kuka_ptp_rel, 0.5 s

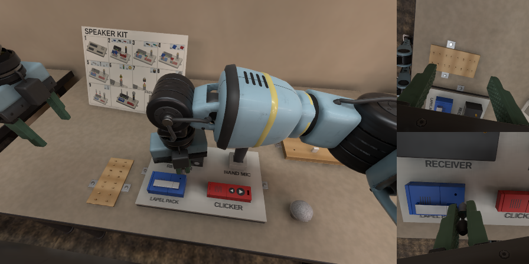R joints 116 1 -86 95 -94 94 78, 414 77 101, 0 -1 -100, 27 -96 1, 11. L joints 133 73 -85 120 102 -103 -42, 415 360 212, 0 0 -100, 100 0 0, 69. Torso joints 362. Base. Camera 207 11 480, 66 9 -75, 13 -99 0

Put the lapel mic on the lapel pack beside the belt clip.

R: PTP_REL {A1 -1.04, A2 -1.79, A3 -1.20, A4 -2.00, A5 -1.29, A6 -0.98, A7 0.37}
R: GRIP(0.2)
L: PTP_REL {A1 -0.01, A2 0.04, A3 0.00, A4 -0.01, A5 -0.01, A6 0.01, A7 -0.05}
